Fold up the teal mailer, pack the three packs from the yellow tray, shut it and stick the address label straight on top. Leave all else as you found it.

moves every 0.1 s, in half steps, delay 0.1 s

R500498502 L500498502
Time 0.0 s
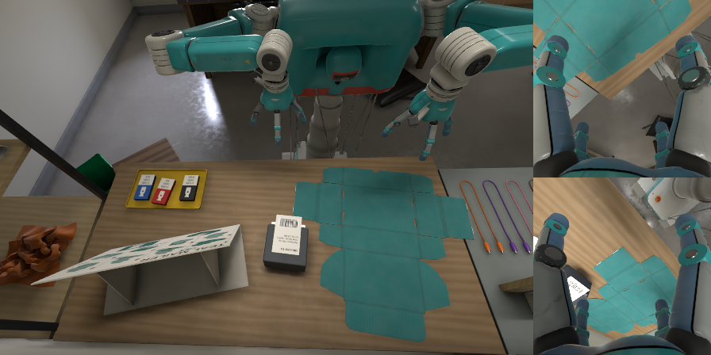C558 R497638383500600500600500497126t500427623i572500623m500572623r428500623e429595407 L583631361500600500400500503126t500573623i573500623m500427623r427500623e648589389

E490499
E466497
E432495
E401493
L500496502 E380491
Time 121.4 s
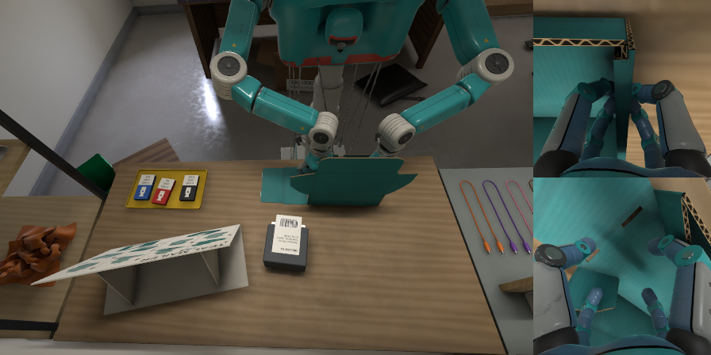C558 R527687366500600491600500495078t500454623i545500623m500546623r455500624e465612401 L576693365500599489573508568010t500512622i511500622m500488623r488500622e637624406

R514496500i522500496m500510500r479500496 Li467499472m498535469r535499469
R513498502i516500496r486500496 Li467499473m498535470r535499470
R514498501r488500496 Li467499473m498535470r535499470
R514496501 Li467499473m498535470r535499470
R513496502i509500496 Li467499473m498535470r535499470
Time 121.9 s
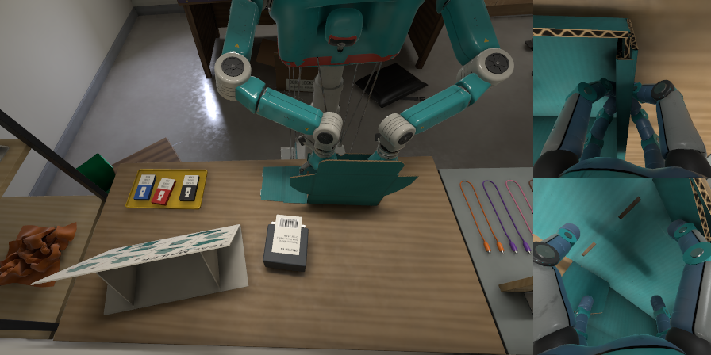C558 R530687365499600491600500495110t500439623i565500623m500562623r437500623e468612401 L576693365500599489574508567011t500512622i511500622m500488623r488500622e637624406

Li467499473m498535470r535499470
Ri508500496 Li467499473m498535470r535499470
Ri508500497 Lt499478485i467499473m498535469r535499469
Ri508500497 Lt499478485i467499473m498535469r535499469
Ri508500497 Lt499478485i467499473m498535469r535499469
Ri507500497 Lt499478485i467499473m498535469r535499469
R504496501t500504500i500500499m500496500r498500499 Lt499478485i468499473m498535469r535499469
R500490502t500511500i488500500m500488500r510500500 Lt499478485i468499473m498535469r535499469
R494482501t500511500i487500500r512500500 Lt499478485i468499473m498535469r535499469
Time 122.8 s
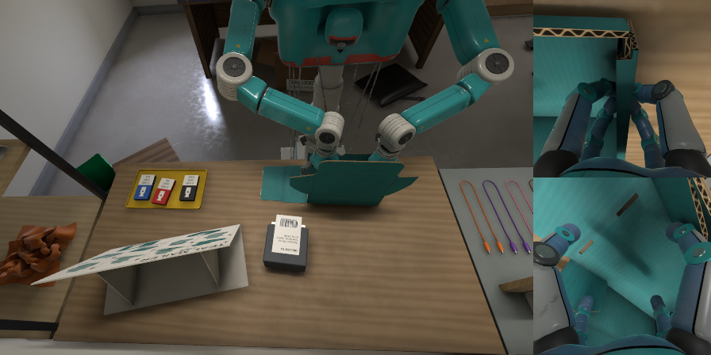C558 R531686366500600491600500495107t500440623i562500623m500560623r438500623e469612401 L576693365500599489574508567011t500512622i511500622m500488623r488500622e637624406

R484472501t500508500i487500500m500488500r513500500e485476497 Lt499478485i468499473m498535469r535499469
R480464502t500504500i487500500m500488500r512500500 Lt499478485i468499473m498535469r535499469
R476458502t500503500i487500500m500488500r512500500 Lt499478485i468499473m497535469r535499469
R476458502t500504500i489500500m500489500r512500500 Lt499478485i468499473m497535469r535499469
R484472501t500507500i495500500m500495500r505500500 Lt499478485i468499473m497535469r535499469
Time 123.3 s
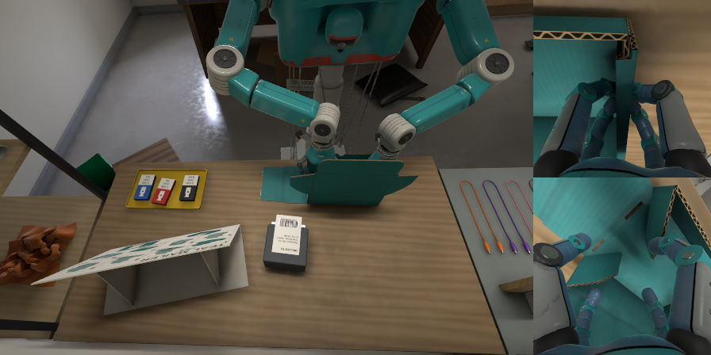C558 R526678366500600491600500495078t500451623i542500623m500542623r457500623e464606400 L576693365500599489574508567010t500512622i511500622m500488623r488500622e637624406

Rt500508500i497500500m500496500r505500500 Lt499479485i468499473m497535469r535499469
R498498500t500503500r501500500 Lt499479485i468499473m497535469r535499469
Rt500506499i487500497m500487497r514500497 Lt499479485i468499473m497535469r535499469
Rt500503500i499500500m500499500r501500500 Lt499479485i468499473m497535469r535499469
Ri500500501m500499500r501500500 Lt499479485i468499473m497535469r535499469
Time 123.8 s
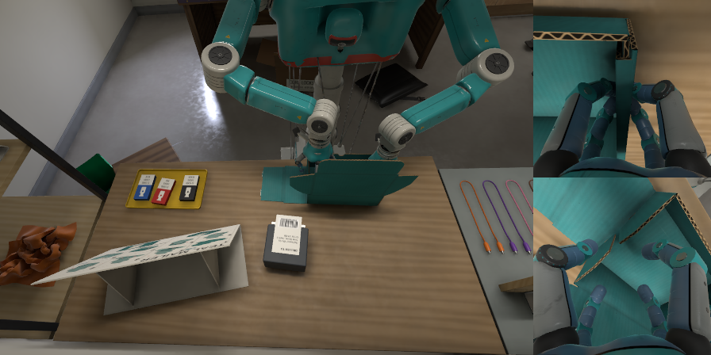C558 R525676366500600491600500495060t500460623i533500622m500533622r467500622e461604401 L576693365500599489574508567010t500512622i511500622m500488623r488500622e637624406

Rt500503500i505500501m500505501r495500501 Lt499479485i468499473m497535469r535499469
Rt500502500 Lt499479486i468499474m497535469r535499469
R500498500 Lt499479486i468499474m497535469r535499469
Ri501500500 Lt499479486i468499474m497535469r535499469
Lt499479486i468499474m497535469r535499469
Lt499479486i468499474m497535469r535499469
R476492502t500505500i496500500m500495500r505500500 Lt499479486i468499474m497535469r535499469
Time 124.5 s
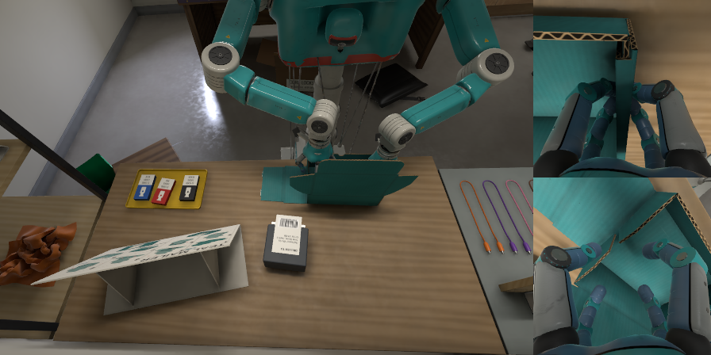C558 R525676366500600491600500495060t500463623i536500623m500536623r464500623e461604401 L576693365500599489574508567010t500512622i511500622m500488623r488500622e637624406

R436482507 Lt499479486i468499474m497535469r535499469
R413480512502506500500i496500500 Lt499479486i468499474m497535469r535499469
R417486511504512497500t500504500i496500500m500496500r504500500 Lt499479486i468499474m497535469r535499469
R434494508507520493500t500502500 Lt499479486i468499474m497535469r535499469
R450500507508526490500t500510497i486500496m500485495r514500496 Lt499479486i468499474m497535469r535499469
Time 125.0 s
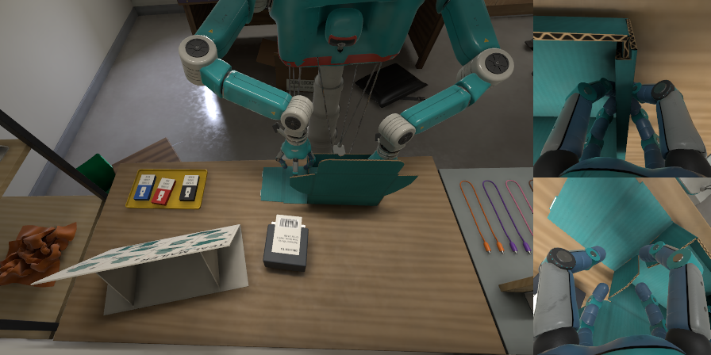C558 R508673368501600493599498489049t500469623i532500623m500531623r469500623e448602406 L576693365500599489573508567010t500512622i511500622m500488623r488500622e637624406

R458502505510530490500t500502499i497500499m500497499r503500499 Lt499479486i468499474m497535469r535499469
R458504505510534490500t500509497i487500496m500487496r513500496 Lt499479486i468499474m497535469r535499469
R456506506510534490500t500496502i505500502m500506502r495500502 Lt499479486i468499474m497535469r535499469
R454508506510532488500m500506502 Lt499479486i468499474m497535469r535499469
R456508506510532488500t500495502r492500503e466500526 Lt499479486i468499475m497535469r535499469
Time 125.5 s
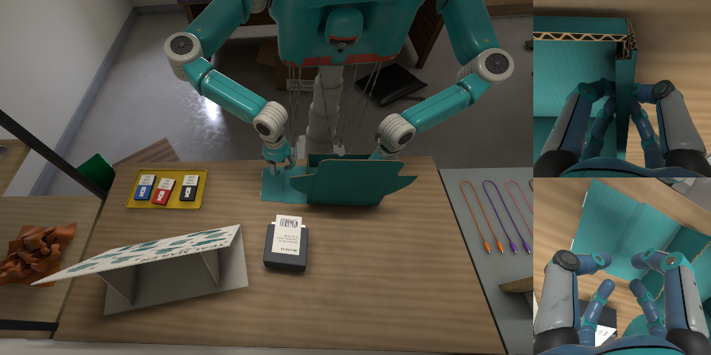C558 R496674369510600501591491460035t500474622i524500621m500523621r477500621e437603412 L576693365500599489573508567010t500512622i511500622m500488623r488500622e637624406

R460508505510534488500 Lt499479486i468499475m497535469r535499469
R460516505511530492500 Lt499479486i468499475m497535469r535499469
R454530506509522496500 Lt499479486i468499475m497535469r535499469
R454552504506514501500 Lt499479486i468499475m497535469r535499469
R460576503503506504500 Lt499479486i468499475m497535469r535499469
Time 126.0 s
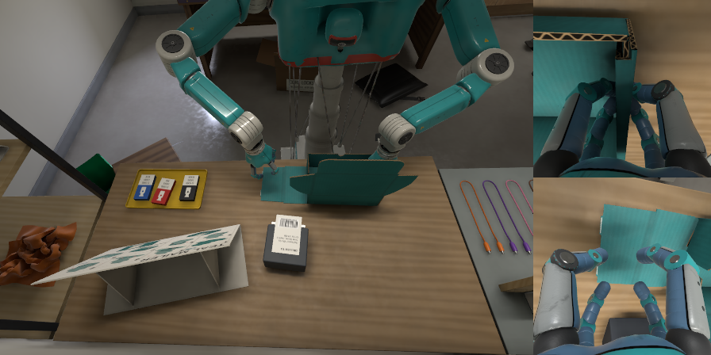C558 R484680371518598506577490437044t500471623i529500623m500529623r471500623e429605419 L576693365500599489573508567010t500512622i511500622m500488623r488500622e637624406

R472578503501500506500 Lt499479486i468499475m497535469r535499469
R486556502 Lt499479486i468499475m497535469r535499469
R496536503 Lt499479486i468499475m497535469r535499469
R500524500 Lt499479486i468499475m497535469r535499469
R500516500 Lt499479486i468499475m497535469r535499469
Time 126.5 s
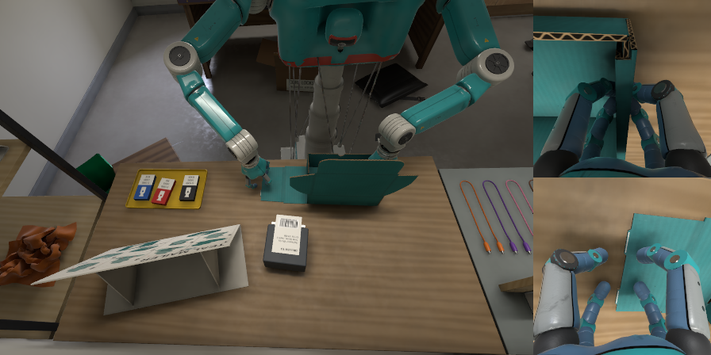C558 R479697371515599507576493436044t500471623i529500623m500529623r471500623e430613420 L576693365500599489573508567010t500512622i511500622m500488623r488500622e637624406

Lt499479486i469499475m497535469r535499469
Lt499479486i469499475m497535469r535499469
Rr497500501 Lt499479486i469499475m497535469r535499469
Rr496500501 Lt499479486i469499475m497535469r535499469
R507502505r496500502 Lt499479486i469499475m497535469r535499469
R517498505r495500502 Lt499479486i469499475m497535469r535499469
R523496504 Lt499479486i469499475m497535468r535499468
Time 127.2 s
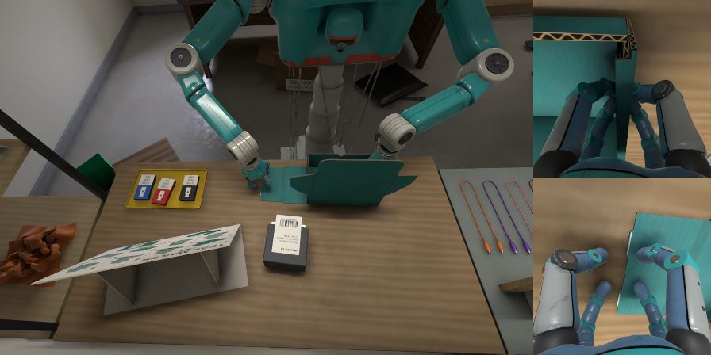C558 R479697371515599506576493436044t500471623i529500623m500529623r472500622e431614420 L576693365500599489573508567010t500512622i511500622m500488623r488500622e637624406

R521498502r496500502 Lt499479486i469499475m497535468r535499468
R516500501 Lt499479486i469499475m497535468r535499468
R514500501 Lt499479486i469499475m496535468r535499468
R513500502r498500501e507498493 Lt499479486i469499475m496535468r535499468
Rr499500501 Lt499479486i469499475m496535468r535499468
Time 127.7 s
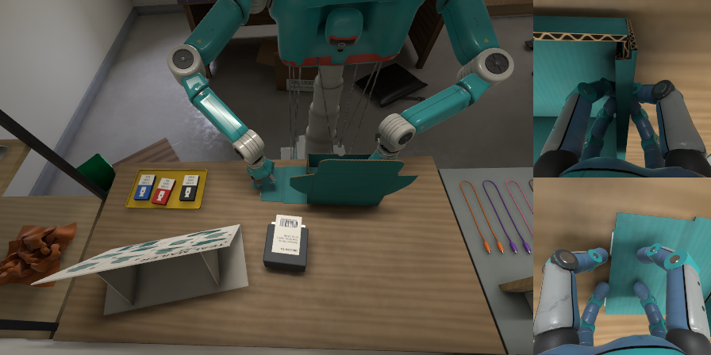C558 R483697371515599506576493436044t500471623i529500623m500529623r469500623e433615418 L576693365500599489573508567010t500512622i511500622m500488623r488500622e637624406

Lt499479486i469499475m496535468r535499468
Rr501500501 Lt499479486i469499475m496535468r535499468
Lt499479486i469499475m496535468r535499468
R506500501500498490500 Lt499479486i469499475m496535468r535499468
R506498501498498476500r502500500 Lt499479486i469499475m496535468r535499468
R506496501494500467500 Lt499479486i469499475m496535468r536499468
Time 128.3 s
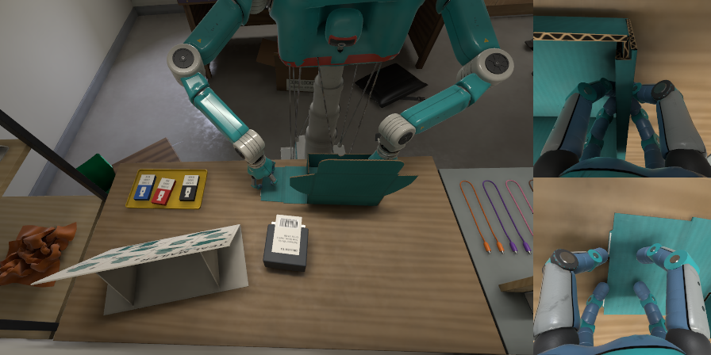C558 R483697371516598506576492436044t500471623i529500623m500529623r469500624e432614418 L576693365500599489573508567010t500512622i511500622m500488623r488500622e637624406

R507496503493500463500r503500500 Lt499479486i469499475m496535468r536499468
R507494503493498463500r504500500 Lt499479486m496535468r536499468
R505494503490496465500r505500500 Lt499479486i469499476m496535469r536499468
R507494503484496468500r507500500 Lt499479486i469499476m496535469r536499468
R507492505479496473500r508500499 Lt499479486i469499476m496535468r536499468
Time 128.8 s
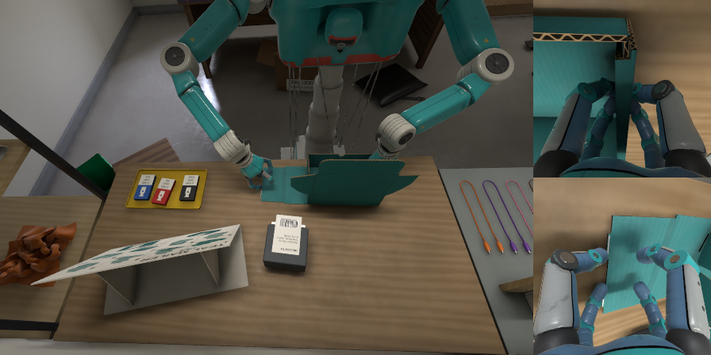C558 R483695371544590500570466437044t500471623i529500623m500529623r466500624e424618428 L576693365500599489573507568010t500512622i511500622m500488623r488500622e638624406

R509492504474498478500r510500498 Lt499479486i469499476m496535468r536499468
R511492504471506483500r511500498 Lt499479486i469499476m496535468r536499468
R515492503474516490500r512500497 Lt499479486i469499476m496535468r536499468
R518494501481528495500r513500497 Lt499479486i469499476m496535468r536499468
R518496499487534498500t500499500r513500497e493488505 Lt499479486i469499476m496535468r536499468
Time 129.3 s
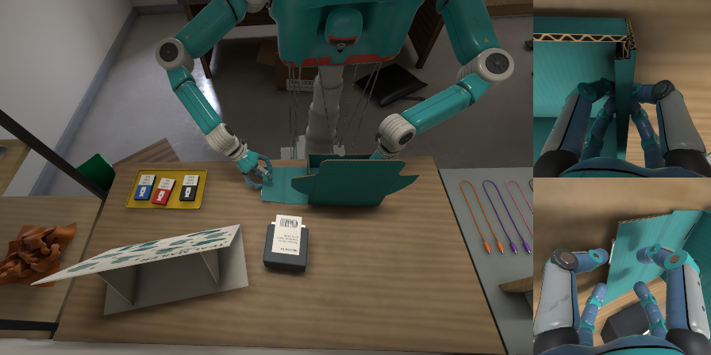C558 R483694372556580477559442444044t500471623i529500623m500529623r466500624e418620439 L577693365500599489573507568010t500512622i511500622m500488623r488500622e638624406

R516496499496534499500r513500497e498494500 Lt499479486i469499476m496535468r536499468
R514496500500534498500t500499501e499510508 Lt499479486i469499476m496535468r536499468
R512498498499536496500r511500497e501528518 Lt499479486i469499476m496535468r536499468
R514490498504530497500 Lt499479486i469499476m496535468r536499468
R516476501509520496500 Lt499479486i469499476m496535468r536499468
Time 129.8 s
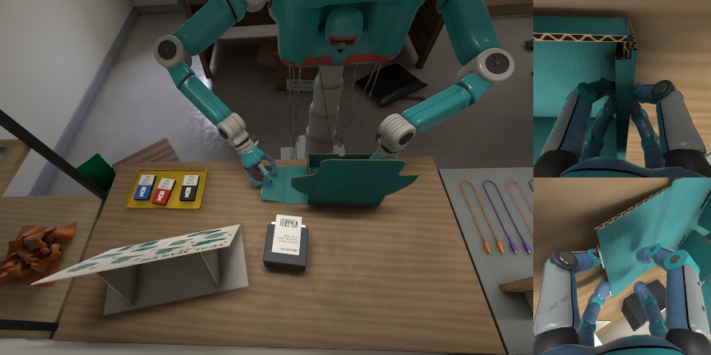C558 R484694370545578456538439431044t500471623i529500623m500529623r473500623e416621442 L577693365500599489573507568010t500512622i511500622m500488623r488500622e638624406

R518466499515508495500r505500498 Lt499479486i470499476m496535468r536499468
R518464497523496494500r504500499 Lt499479486i470499476m496535468r536499468
R517466495525488493500r502500499 Lt499479486i470499476m496535468
R515470495521484494500r501500500 Lt499479486i470499476m496535468
R511472496518482497500r499500500 Lt499479486i470499476m496535468
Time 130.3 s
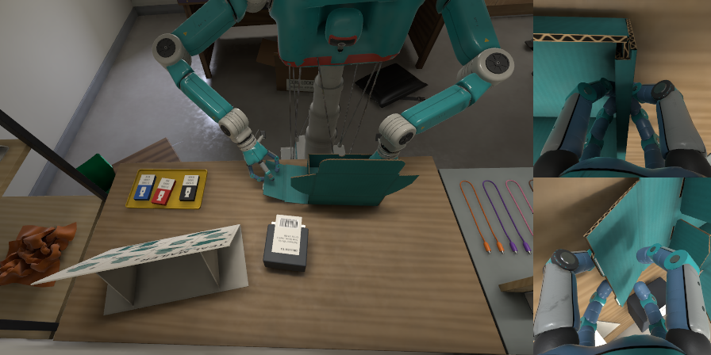C558 R487687370545583466533450420045t500470624i529500623m500529623r477500621e417616437 L577693365500599489573507568010t500512622i511500622m500488623r488500622e637624406

R511472496518482499500t500501499r498500501 Lt499479486i470499476m496535468
R509478496514486500500r497500501 L496506503t499479486i470499476m496535468
R506488499506492499500r495500501 Lt499479486i470499476m496535468
Lt499479486i470499476m496535468
Lt499479486i470499476m496535468
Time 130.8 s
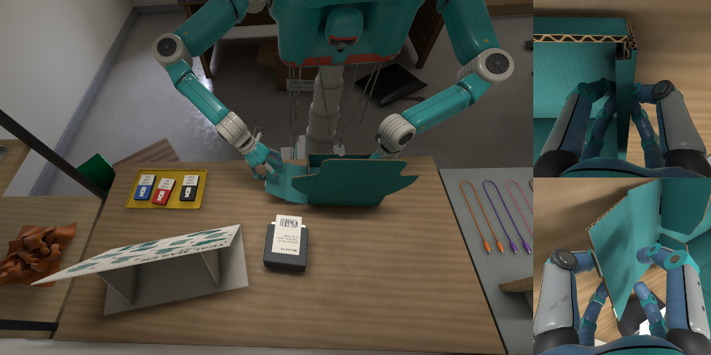C558 R490682369550585484543459419045t500470623i529500623m500529623r474500622e420614432 L576693365500599489573508568010t500512622i511500622m500488623r488500622e637624406

Rt500501500r498500501 Lt499479486m496535468
R504492497502494500500t500491500i509500501m500509501r490500501 Lt499479486m496535468
R513480494504484499500t500485499i513500500m500513500r487500500 Lt499479487i470499477m496535469r536499468
R521472490506478499500t500484499m500512500 Lt499479487i470499477m496535469r536499468
R523470490508474499500t500489499r493500500 Lt499479486i470499477m496535468r536499467
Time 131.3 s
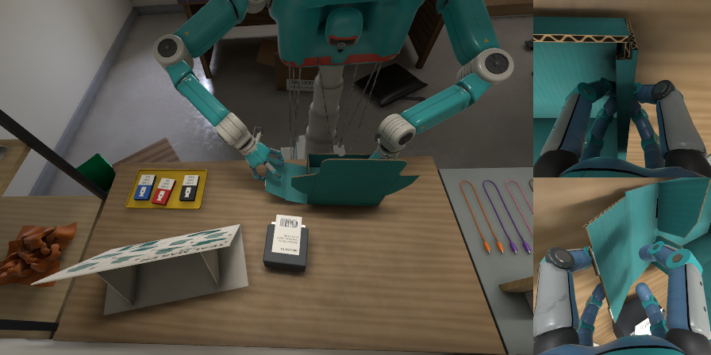C558 R491680369551585488547460421058t500463623i535500623m500534623r465500623e421614430 L576693365500599489573508568010t500512622i511500622m500488623r488500622e637624406

R532462488506480497500 Lt499479486i470499477m496535468r536499467
R550448485502490498500i501500500 Lt499479486i470499477m496535468r536499467
R564444484t500503500i494500499m500494499r506500499e529476460 Lt499479486i470499477m496535468r536499467
R571452487t500511500i485500498m500485498r515500497 Lt498479486i470499477m496535468r536499467
R553468490t500518498i477500494m500477494r524500494 Lt498479486i470499477m496535468r536499467
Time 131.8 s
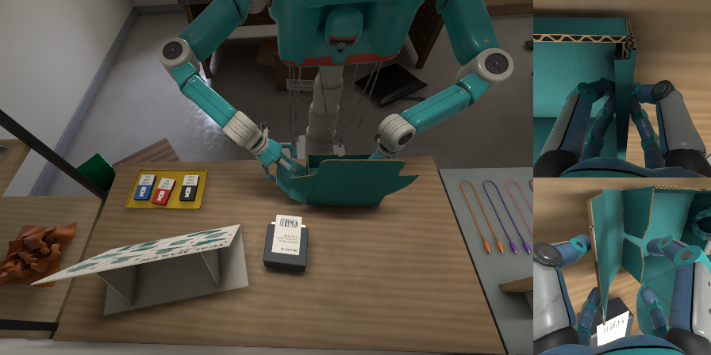C558 R503669366553585498557462427075t500453622i541500623m500541623r459500623e428611421 L576693365500599489573508568010t500512622i511500622m500488623r488500622e637624406

R526486497t500502501i505500501m500505501r495500501 Lt498479486i470499477m496535468r536499467
Rr488500502 Lt498479486i470499477m496535468r536499467
R500498502500500500500r481500503 Lt498479486i470499477m496535468r536499467
Rr487500501 Lt498479486i470499477m496535468r536499467
Rr492500500 Lt498479486i470499477m496535468r536499467
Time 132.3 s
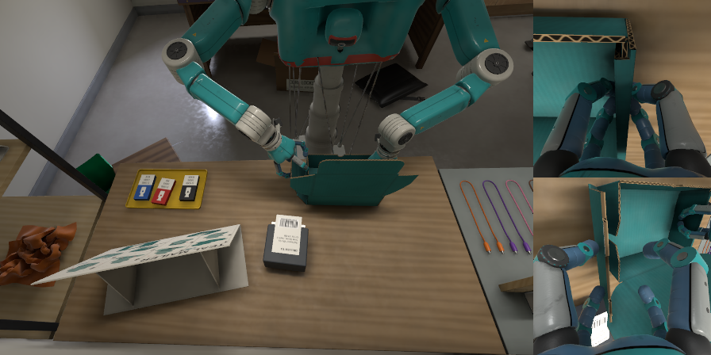C558 R510665364553585498557462427066t500459623i539500623m500539623r459500623e432610418 L576693365500599489573508568010t500512622i511500622m500488623r488500622e637624406

Rr498500500 Lt498479486i470499477m496535468r536499467
R514494500t500493500i508500500m500508500r497500499 Lt498479486i470499477m496535468r536499467
R551488499496502503500t500483500i515500500m500516500r490500500 Lt498479486i470499477m495535468r536499467
R581484500491504508500t500481499i514500500r491500500 Lt498479486i470499477m495535468r536499467
R591488498489502516500t500486499r492500500 Lt498479486i470499477m495535468r536499467
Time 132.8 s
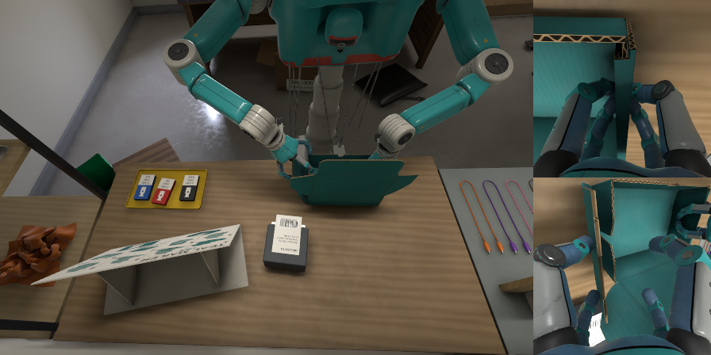C558 R514664364552585497557462427083t500451623i547500624m500547624r450500623e434610415 L576693365500599489573508568010t500512622i511500622m500488623r488500622e637624406

R582498493486502523500t500498499r496500499 Lt498479486i470499477m495535468r536499467
R570510492484502525500t500503500 Lt498479486i470499478m495535468r536499467
R556518494484504525500t500504501 Lt498479486i470499478m495535468r536499467
R538520495486504523500t500505501 Lt498479486i470499478m495535468r536499467
R526520497487504519500t500508501r501500500 Lt498479486i470499478m495535468r536499467
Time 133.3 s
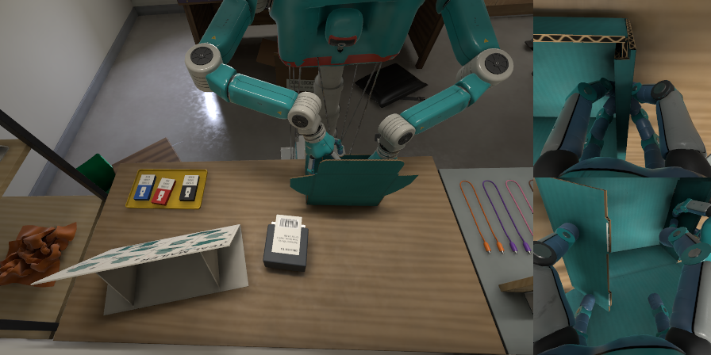C558 R534666363534593485563465430106t500438622i556500623m500557623r442500623e452607404 L576693365500599489573508568010t500512622i511500622m500488623r488500622e637624406

R518522499489504516500t500508501 Lt498479486i470499478m495535468r536499467
R516522501488504514500t500508501 Lt498479486i471499478m495535468r536499467
R514522501488504514500t500507501 Lt498479486i471499478m495535468r536499467
R513524502488504514500 Lt498479486i471499478m495535468r536499467
R508524501489504516500 Lt498479486i471499478m495535468r536499467
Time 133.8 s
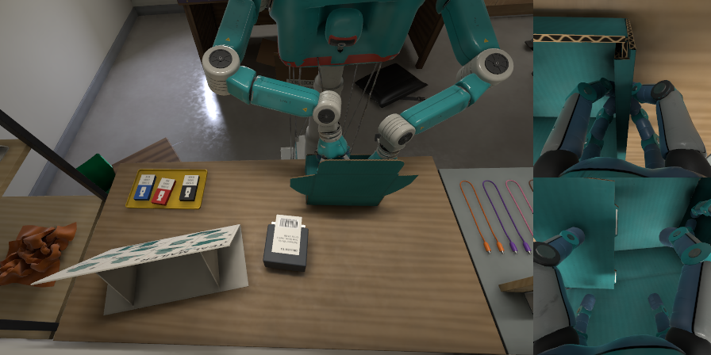C558 R540672362518595474566468432099t500444623i556500623m500557623r442500623e463607401 L576693365500599489573508568010t500512622i511500622m500488623r488500622e637624406

R506524501487506519500e539502493 Lt498479486i471499478m495535468r536499467
R502530502483508521500t500500501e542506495 Lt498479486i471499478m495535468r536499467
R498534502482510524500t500499500e546512496 Lt498479486i471499478m495535468r536499467
R492536503482510524500t500498500 Lt498479486i471499478m495535468r536499467
R490534502486508523500t500497500 Lt498479486i471499478m495535468r536499467
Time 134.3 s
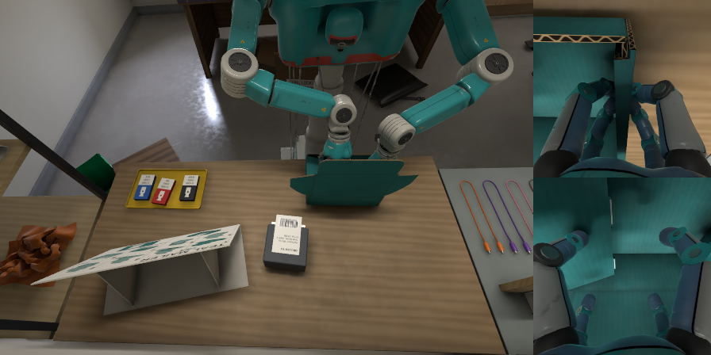C558 R540680362499592461567472432096t500448624i556500623m500557623r442500623e474609399 L576693365500599489573508568010t500512622i511500622m500488623r488500622e637624406

R484536501494506523500t500496500 Lt498479486i471499478m495535468r536499467
R480534502500504522500t500495499 Lt498479486i471499478m495535468r536499467
R480528502505498517500t500494499 Lt498479486i471499478m495535468r536499467
R482522503508492511500t500494499 Lt498479486i471499478m495535468r536499467
R483512505505492505500t500494499 Lt498479486i471499478m495535468r536499467
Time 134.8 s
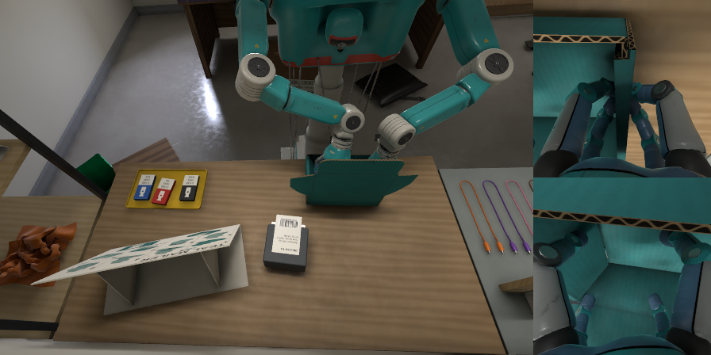C558 R536688362479588457570482431097t500446623i556500623m500557623r442500623e482613400 L576693365500599489573508568010t500512622i511500622m500488623r488500622e637624406

R478506504500492502500 Lt498479486i471499478m495535468r536499467
R478504502t500490500 Lt498479486i471499478m495535468r536499467
R476502500t500488500 L506506501t498479486i471499478m495535468r536499467
R477502498t500486500 L510506500t498480486i471499478m495535468r536499467
R477504498t500483499 Lt498480486i470499478m495535468r536499467
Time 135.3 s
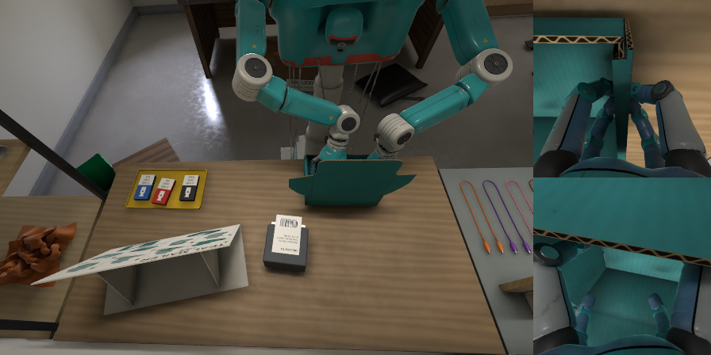C558 R534689364479588457574485434092t500452623i556500623m500557623r442500623e480613400 L575693365499599489573508568010t500512622i512500623m500488623r488500622e637625406

R477504498t500480498 Lt498480486i470499478m495535468r536499467
R479506496t500478498 L514506501t498480487i470499478m495535468r536499467
R479506496t500476497 Lt498480487i470499478m495535468r536499467
Rt500474496 L516506499t498480487i470499478m495535468r536499467
Rt500472496 Lt498480487i470499478m495535468r536499467
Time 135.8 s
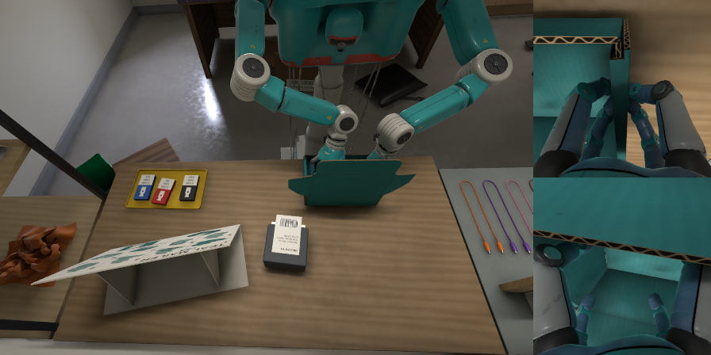C558 R533689364480588457573485434091t500453624i556500623m500557623r442500623e479613400 L574693366498599489573509568010t500511622i512500623m500488623r488500622e637625406

R479506498t500470495 Lt498480487i470499478m495535468r536499467
Rt500469494 Lt498480487i470499478m495535468r536499467
R477504498t500468493 Lt498480487i470499478m495535468r536499467
R477502498t500467492 Lt498480487i470499478m495535468r536499467
R478500500t500466492 Lt498480487i470499477m495535468r536499467
R478500500t500466491 Lt500478483i466500470m500535470r534500471
R475498498t500466491
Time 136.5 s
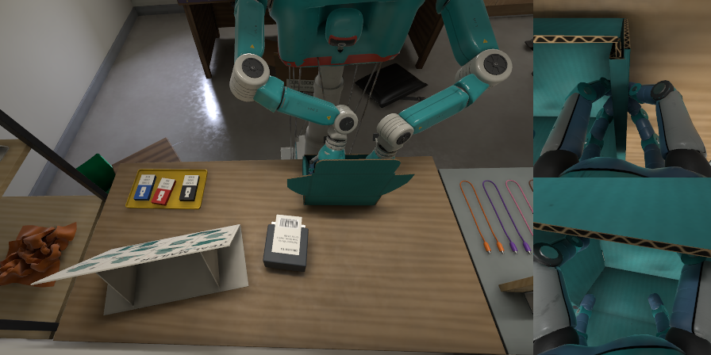C558 R533689363481588457573484434095t500448623i556500623m500557623r442500623e478613400 L574693366497599490573509567010t500511622i512500623m500488623r488500622e636625406

R475498498t500466490
Rt500466489
hold
Rt500467489
Rt500467489
R480500500 L524506496
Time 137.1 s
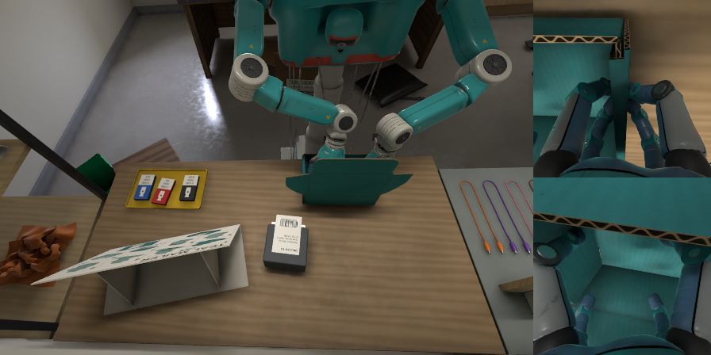C558 R533689363482588457573483434099t500444623i556500623m500557623r442500623e478612400 L573693366497599489574510567010t500511621i512500623m500488623r488500622e636625406

R486502499501500508500t500467488 L518506497
R494504499501500506500t500468488 L512506498
R500506500502498500500 L508506499
R502508502503494491500t500475490 L508506497
R503512506501490486500t500480492 L508506497
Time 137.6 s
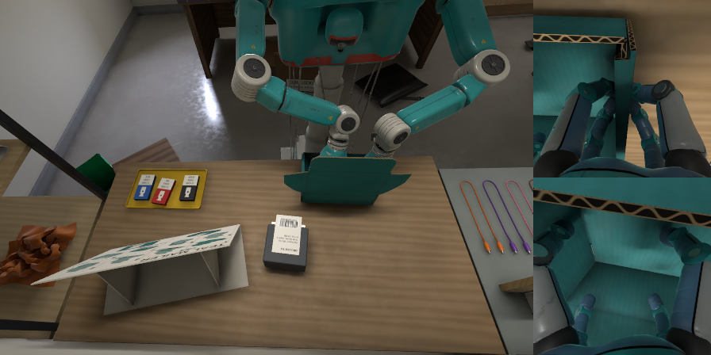C558 R535689363483589457573482434111t500432620i556500623m500557623r442500623e479613400 L572693366498599489574509567010t500512621i511500622m500488623r488500622e635625406

R499512506501490484500t500486495e470504503
R495512505501492484500t500491497e468502504
R491512504502494487500t500495499
R482512501t500499500 L512506498
R478508500t500500501 L514506498
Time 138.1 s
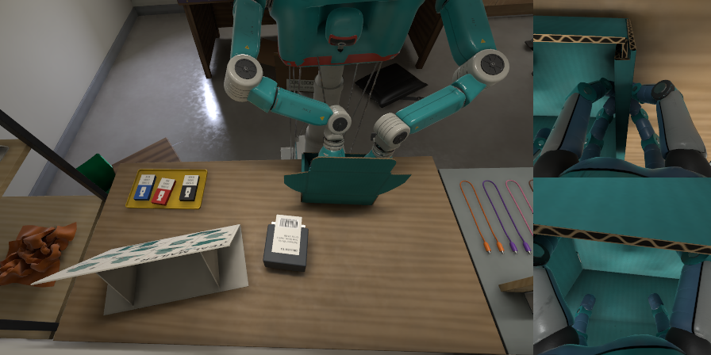C558 R537691364496591458574474438115t500429620i556500623m500557623r442500623e474614401 L572693366498599489574508567010t500512621i511500622m500488623r488500622e635625406

R475506496497500505500t500501501 L518506497
R475506496497502507500t500500501 L520506496
R475504494497502509500t500498500 L520506496
R475502494497502509500t500496500 L520506498
Rt500494499
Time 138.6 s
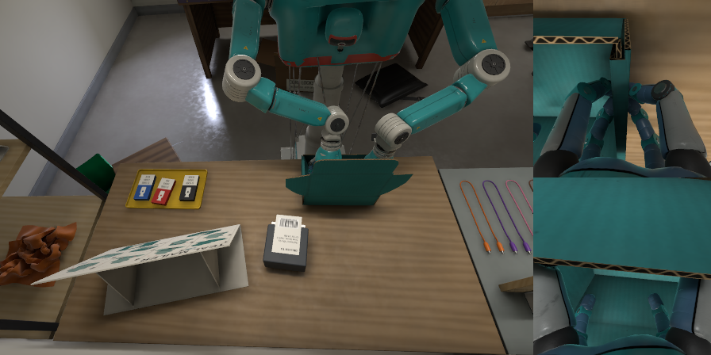C558 R534692364492591458573477436098t500445623i556500623m500557623r442500623e473614401 L573693366498599489573509568010t500511621i512500622m500488623r488500622e635625406

Rt500491499
hold
R487500496t500488499
R487500496499496504500t500488498
R483500497499494506500t500487498
R481500495t500486498
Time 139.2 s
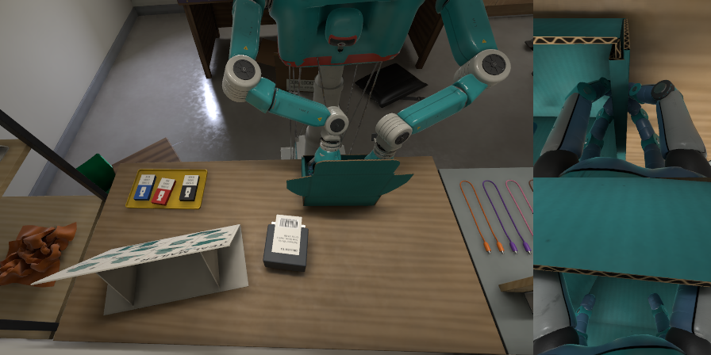C558 R533692364491590458573477436096t500448624i556500623m500557623r442500623e473614401 L573693366498599489572509568010t500511621i512500622m500488623r488500622e636625406

R481498493499498506500t500485498
R481498495499498508500t500484497
R481498495497500509500t500484497
R481498497497500509500t500484497
Rt500484497
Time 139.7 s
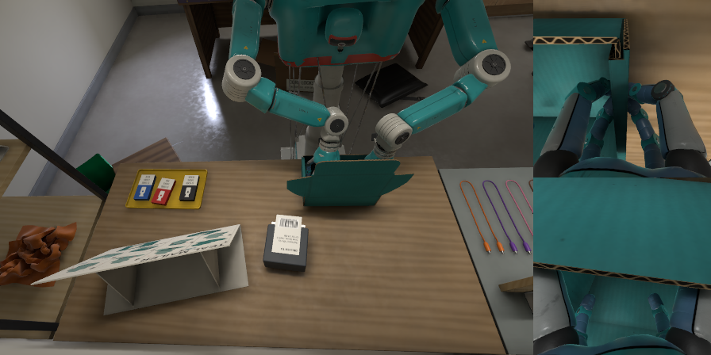C558 R531692364489590457574479437097t500446623i557500623m500557623r442500623e473613401 L573693366498599489572509568010t500511621i512500623m500488623r488500622e636625406

Rt500484496
hold
Rt500484496
Rt500486497
R486500499
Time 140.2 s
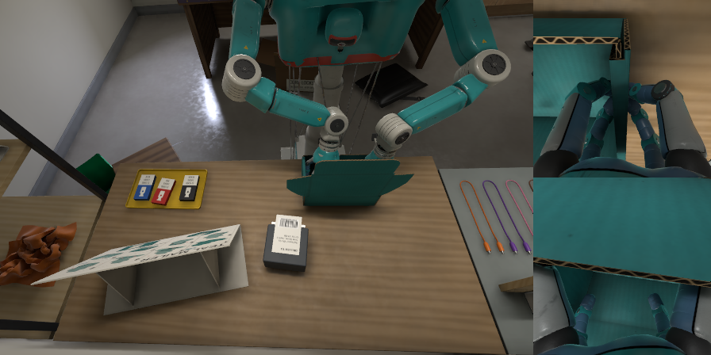C558 R531692364488590457575480437101t500442622i558500623m500557623r442500623e473613401 L573693366498599489573509568010t500511621i512500622m500488623r488500622e636625406

R481500497499500508500t500487498
R479498498499502508500t500488498
R475500498t500488498i498500501
R475500498
R477502498501498504500t500486497
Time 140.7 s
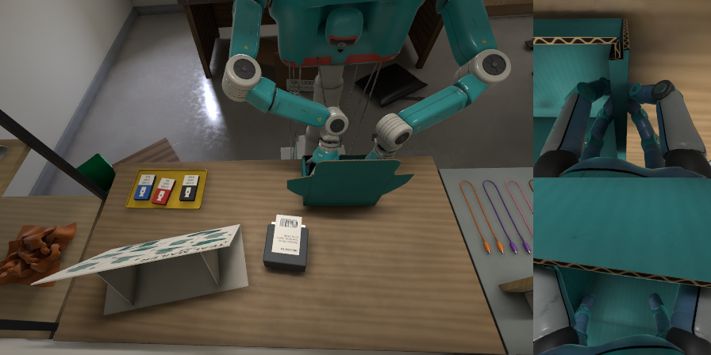C558 R530691364487589457574480435099t500444623i557500623m500557623r442500623e473613401 L573693366498599489573509568010t500511621i512500623m500488623r488500622e636625406

R481504497500496502500i499500500
R482504499
R484506499500496502500i501500500
hold
Rt500484497i501500500
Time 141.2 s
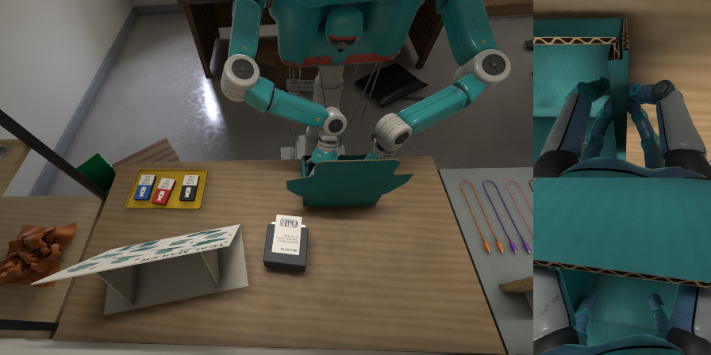C558 R530692364488590458574480436098t500445623i556500623m500557623r442500623e472613401 L573693366498599489573509568010t500511621i512500623m500488623r488500622e636625406

R482504499498496502500
hold
Ri502500500
R486504499t500483496i502500499
R491504497 L514506500
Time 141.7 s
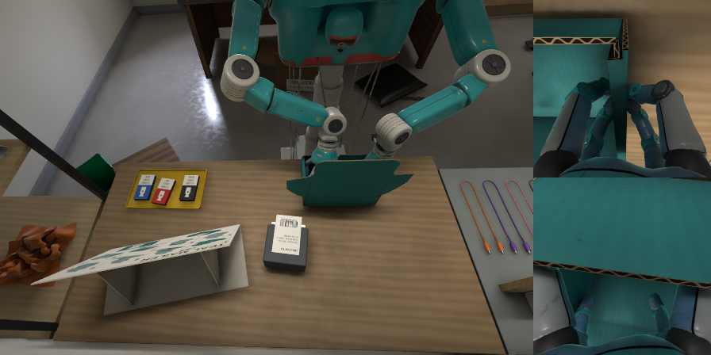C558 R530692364488590458574480436098t500445623i556500624m500557623r442500623e472613401 L573693366498599489573509568010t500511621i512500623m500488623r488500622e636625406

R499504496 L512506500t500479485i466500471
R508500499 L508506501
R514494498499502506500t500486497i503500500 L504506499
R515484493501510508500 L502506500
R515480493503514508500t500494499
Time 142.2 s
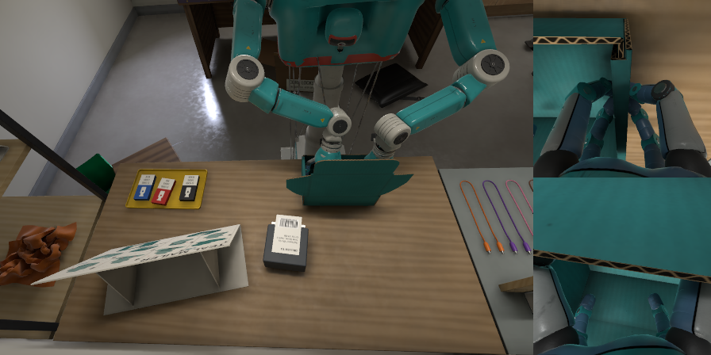C558 R532691363485589458574482435111t500433621i557500623m500557623r442500623e475614400 L573693366499599489573508568010t500511621i512500622m500488623r488500622e635625406

Rt500502501i500500501
Rt500511503i499500500
R500496498t500513503
Rt500510502
R500494502502502500500
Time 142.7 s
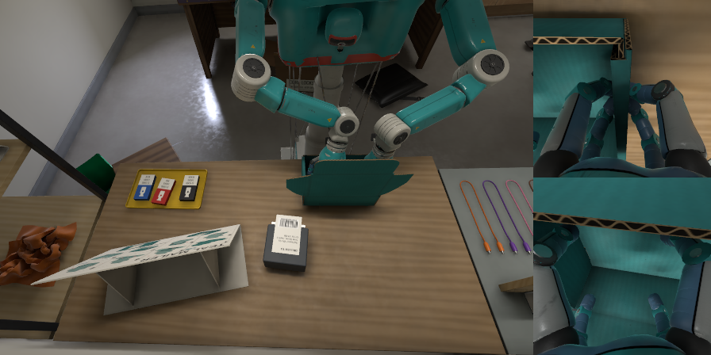C558 R533689362480589460571485431104t500440623i557500623m500557623r442500623e479613400 L573693366499599489573508568010t500511621i512500622m500488623r488500622e635625406

R499486506510506498500
R497480509515506495500
R498478511517506495500
R496476511519506495500
R495470507519502493500
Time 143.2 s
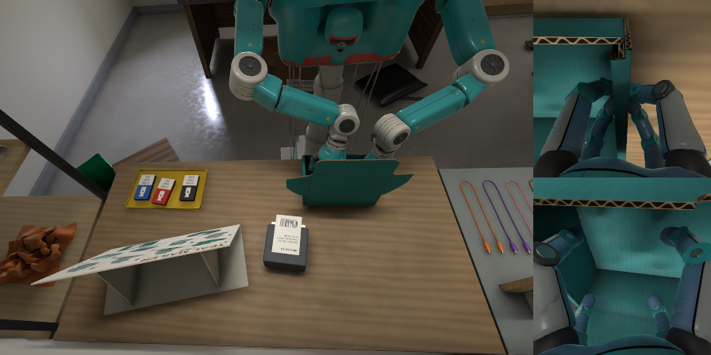C558 R533685364481594471567491426101t500443623i557500623m500557623r442500623e478611400 L573693366499599489573508568010t500511621i512500622m500488623r488500622e635625406

R492466503519500491500e479476496
R491462504519498491500e479474496
R486466502521498490500e474486501
R474478503527500491500
R468494502530500495500
